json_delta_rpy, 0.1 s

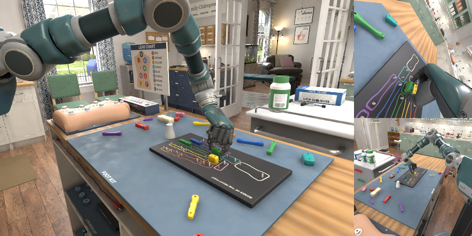R 152 -635 57, -17 20 -96, -77 -64 0, 18, tips 16 24 124, 16 68 126, 7 45 63, -10 42 56, -22 42 51. Base. Camera -478 -523 362, 95 2 -30, 1 -100 -4

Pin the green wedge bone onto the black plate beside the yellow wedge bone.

{"arm": {"position": {"x": 0.0, "y": 0.5, "z": -2.1}, "grip": 0.03}}
